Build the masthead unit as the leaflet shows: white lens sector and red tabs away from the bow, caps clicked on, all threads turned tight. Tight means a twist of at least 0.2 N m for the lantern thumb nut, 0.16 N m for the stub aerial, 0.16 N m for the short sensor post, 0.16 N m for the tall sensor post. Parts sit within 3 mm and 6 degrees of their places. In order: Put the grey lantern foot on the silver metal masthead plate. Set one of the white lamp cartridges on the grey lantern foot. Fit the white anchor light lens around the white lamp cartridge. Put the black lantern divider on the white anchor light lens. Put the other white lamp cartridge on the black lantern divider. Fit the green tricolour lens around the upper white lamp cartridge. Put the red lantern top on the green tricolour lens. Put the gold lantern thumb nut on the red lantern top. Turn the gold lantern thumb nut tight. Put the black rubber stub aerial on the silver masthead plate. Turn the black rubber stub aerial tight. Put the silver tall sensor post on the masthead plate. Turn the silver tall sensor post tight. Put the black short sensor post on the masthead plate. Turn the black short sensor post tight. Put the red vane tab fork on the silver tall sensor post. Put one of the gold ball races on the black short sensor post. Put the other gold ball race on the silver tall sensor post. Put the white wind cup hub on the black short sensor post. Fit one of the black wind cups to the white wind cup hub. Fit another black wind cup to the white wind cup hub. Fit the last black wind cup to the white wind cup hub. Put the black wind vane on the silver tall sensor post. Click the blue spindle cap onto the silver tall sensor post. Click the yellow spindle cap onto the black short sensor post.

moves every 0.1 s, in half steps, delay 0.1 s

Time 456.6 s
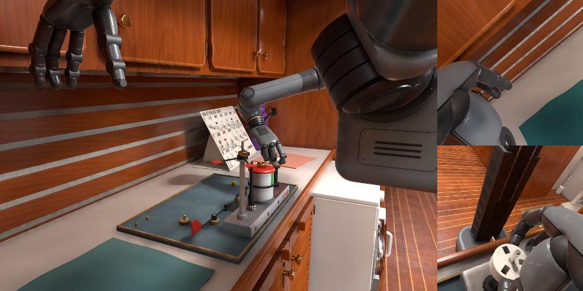C511 R549566503523597506522501402023t517519608i526573609m506545564r486542557e609489510 L455498361500600500586500450096t517513622i529394623m506393625r482393621e538454282

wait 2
Rt501503499i500496499
Rt500499500i500500501
Ri500501500
Rt500498500i500501500
Rt500498500i500502499
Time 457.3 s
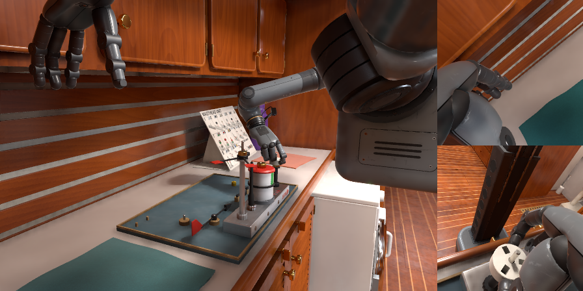C511 R549566503523597506522501402025t517518608i526574609m506545564r486542557e609489510 L455498361500600500586500450096t517513622i529394623m506393625r482393621e538454282

Rt500496501i500503500
Rt500493505i501507505m500499505r500499504
Rt500495504m500498507r500498506
Rt500497503i500503503m500499508r500498507
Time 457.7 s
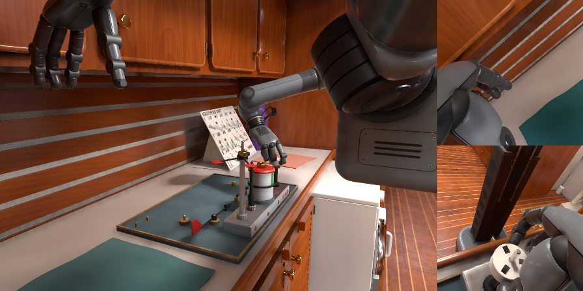C511 R549566503523597506522501402031t517514609i527578610m506545565r487542558e609489510 L455498361500600500586500450096t517513622i529394623m506393625r482393621e538454282

Rm500500506r500499505
Rm500501504r500500504
hold
R493488499497496503500m500500502
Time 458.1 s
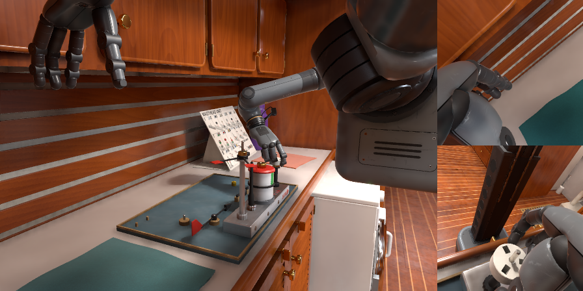C511 R549566503523597506522501402035t517511612i527581613m506544573r487540565e609489510 L455498361500600500586500450096t517513622i529394623m506393625r482393621e538454282

R483472495493492507500
R464480488484482515500
R447510483475472523500t500501499i500499499
R433536481466464528500t500506495i499494495
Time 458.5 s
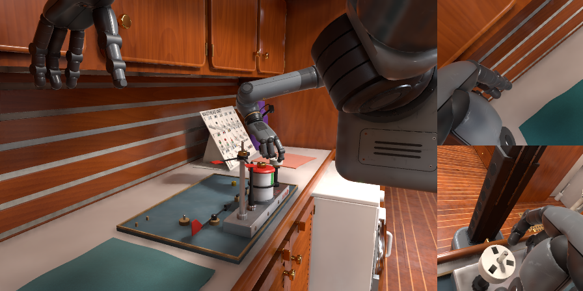C511 R545563502517598502528497404035t517511612i527581613m506544575r487540566e607489510 L456498361499600500586501450096t517513622i529394623m506393625r482393621e538454282

R429546483461462527500t500512496i499489496
R423550480465466522500t500511497i499489497
R417554474476476514500t500510499i499490499
R421552473488488507500t500509500i499495500
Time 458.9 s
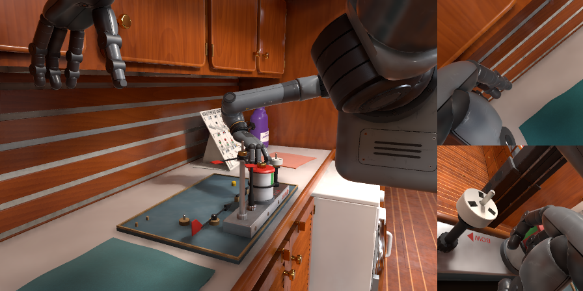C511 R529571497501598478554481418020t517521608i526571609m506544575r487540566e593502510 L455498361499600500586501450096t517513622i529394623m506393625r482393621e538454282

R433548475t500506500i499495500e428534477
R457534484t500495499i500498499m500500499
R483514495t500497498i499495498m500500498r500500498
Rt500500499i500499500m500501500r500500501
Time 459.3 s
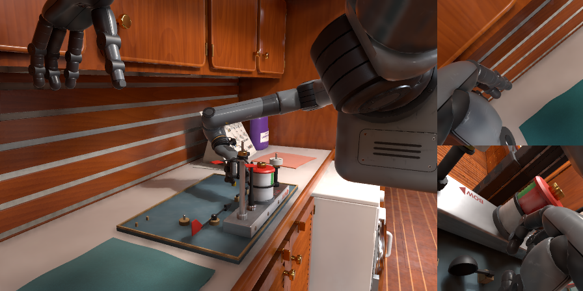C511 R515581492499596472559478422010t517528608i526564609m506544575r487540566e577510505 L455498360500600500586500450096t517513622i529394623m506393625r482393621e538454282

Rt500503500m500500501r500500501
Rt500504501r500500501
Rt500501500i500498500
R499500499t500502500i500500501
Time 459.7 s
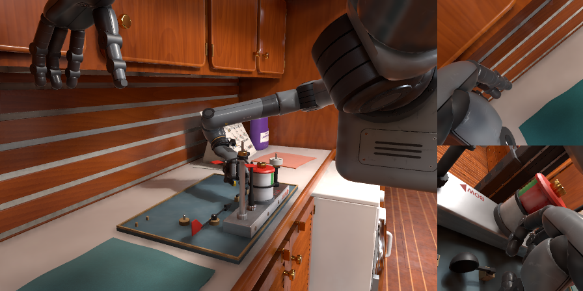C511 R515581492499596473559479422009t517528607i525563609m506544575r487540567e577510505 L456498361499600500586501450096t517513622i529394623m506393625r482393621e538454282

Ri500498499m500500499e490480502
Ri500501500m500500499e483460503
Rm500501500e482454502
Rm500500501e479460499
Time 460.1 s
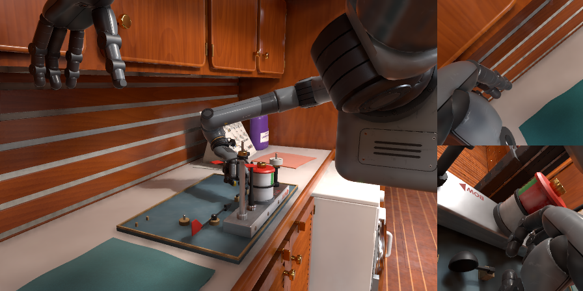C511 R514582492499596473559479422007t517529607i525562608m506544574r487540567e575506505 L455498361500600500586500450096t517513622i529394623m506393625r482393621e538454282

Re474456495
Re476458494
R499498501e474460492
Re471464490
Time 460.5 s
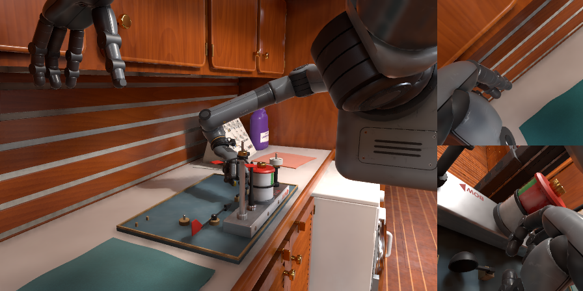C511 R514582492499596473559479422007t517530607i525563609m506544575r487540567e570497505 L455498361499600500586501450096t517513622i529394623m506393625r482393621e538454282

R499498501500498500500e471464487 Le500498500
R501498501e477474489
hold
hold
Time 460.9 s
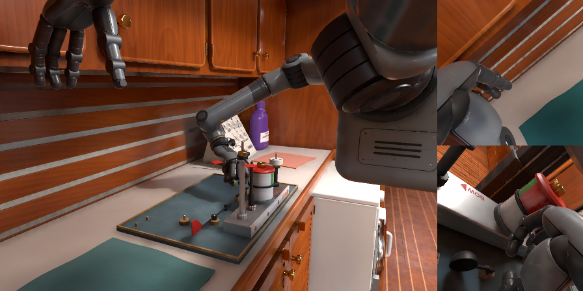C511 R514581492499596473559478422007t517530607i525563609m506544575r487540567e565490502 L455498361500600500586500450096t517513622i529394623m506393625r482393621e538454282

hold
hold
R510514501500502500500e512514508
R520528502500504500500e522522512
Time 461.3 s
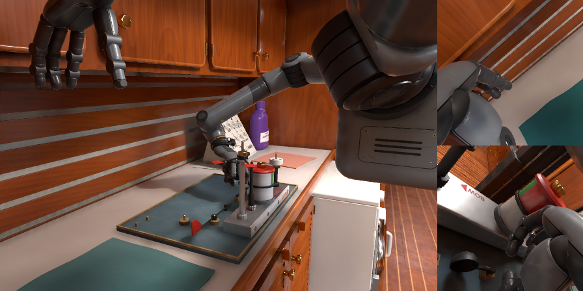C511 R515581492499596472559478422007t517530607i525563609m506544575r487540567e565490502 L455498361500600500586500450096t517513622i529394623m506393625r482393621e538453282

R517538502500504500500e522532509
R507538501500504500500t500502500i500498500e510540504
R503536500t500505500i500495500e503538500
R500524500500502500500e506524500
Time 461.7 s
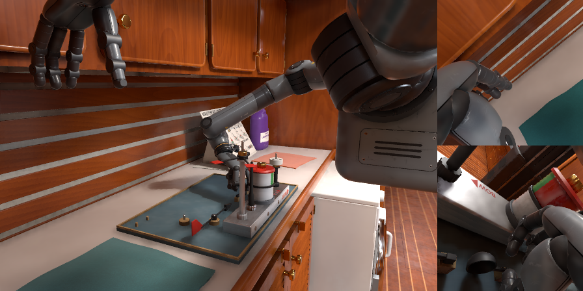C511 R518589492498596473557478421007t517530607i525563609m506544575r487540567e568496504 L456498361500600500586501450096t517513622i529394623m506393625r482393621e538454282

R499512499i500495500e503514500
Rt500502500i500495500e504510501
Rt500502500i500495500
Rt500503500i500495500
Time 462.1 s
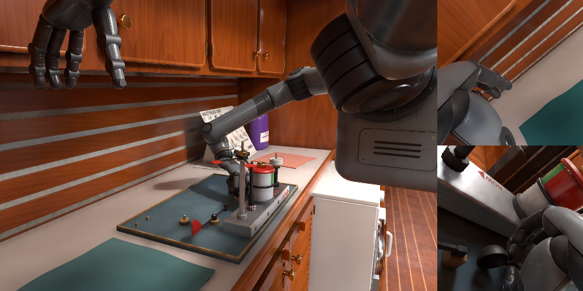C511 R517592492498596473556478420000t518535607i525556609m506544575r487540567e569500504 L455498361500600500586500450096t517513622i529394623m506393625r482393621e538454282

Rt500504500i500496500
Rt500500499i500499500
Rt500502498i500498498m500500498r500500499
Rt501504497i500496496m500499497r500500497
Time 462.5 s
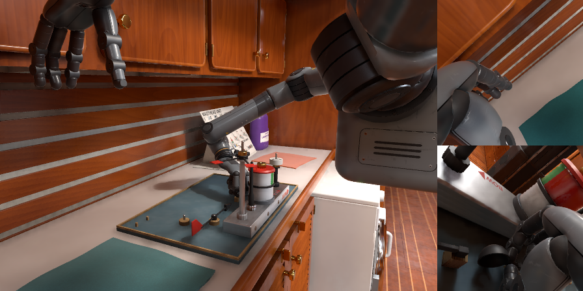C511 R517592492498596473556478420000t518536608i524553609m506544575r487540567e569501504 L455498361500600500586500450096t517513622i529394623m506393625r482393621e538454282

Rt501506497i500495496m500500497
Ri500496498m500500497r500500497
Rt500503500i500498500m500500497r500500497
R500494500t500502500i500499500m500500497r500500497
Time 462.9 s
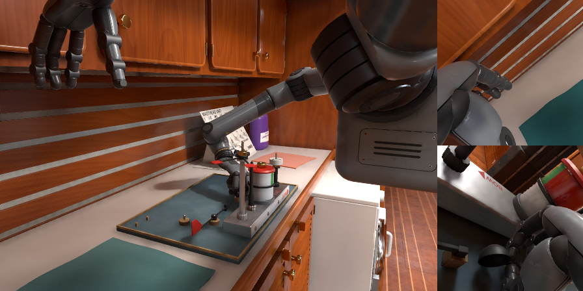C511 R517592492498596473556478420000t518536607i524551608m506544572r487540564e569501504 L455498361500600500586500450096t517513622i529394623m506393625r482393621e538454282

R500488500m500500497r500500497
R500484500m500500497r500501498
R501480499t500503499i500497499
R503468500500496500500
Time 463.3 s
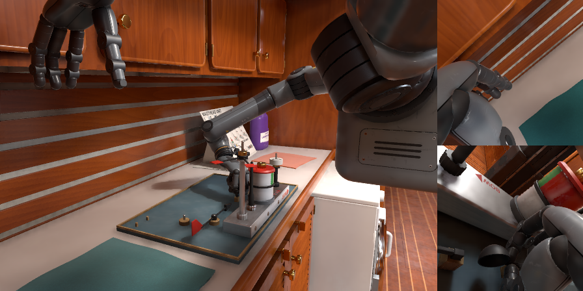C511 R517590492498596473556478420000t517536607i524552609m506544568r487541560e570499504 L455498361500600500586500450096t517513622i529394623m506393625r482393621e538454282

R504456504500490500500
R514438508500482500500e514462508
R527424515500478500500e522452509
R548414525500474500500t501503499e540448513
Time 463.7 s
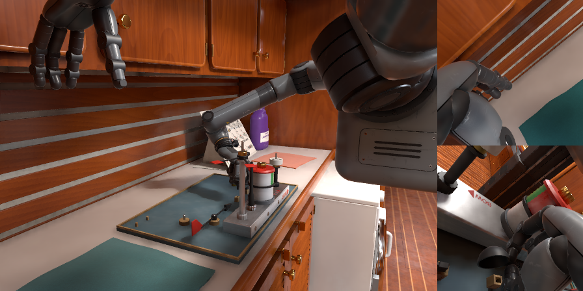C511 R519581493500596473562479425000t517537607i524552609m506544567r487541560e573494506 L455498361500600500586500450096t517513622i529394623m506393625r482393621e538454282

R565414533499470499500i500497498m500501500e554450512
R576418541499468499500t502504498i500496498m500501499r500501499e563450509
R582426544500470497500t502505498i500496497m500501498r500501498e565456506
R581434543500472497500m500500497e565464503
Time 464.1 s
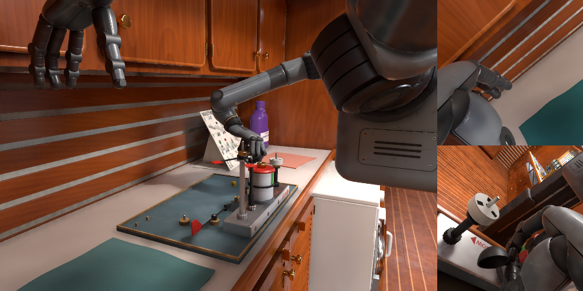C511 R531563500505596473577479439000t517537607i524551609m506544567r487542559e584483508 L455498361500600500586500450096t517513622i529394623m506393625r482393621e538454282

R572446537500474497500t501506497i500495497m500500498r500501498
R555474529500478497500
R538498521500482500500
R519508512
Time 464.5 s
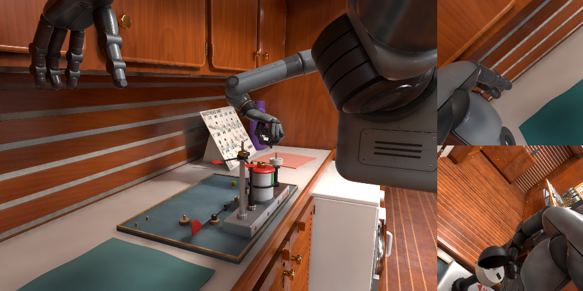C511 R547552508510596475586479454000t517537607i524551608m506545564r486543557e596477509 L456498361500600500586500450096t517513622i529394623m506393625r482393621e538454282

Rt502503499i500496498
R501502501500500497500t501502500i500498499r500499501
Rm500500502r500499502
hold
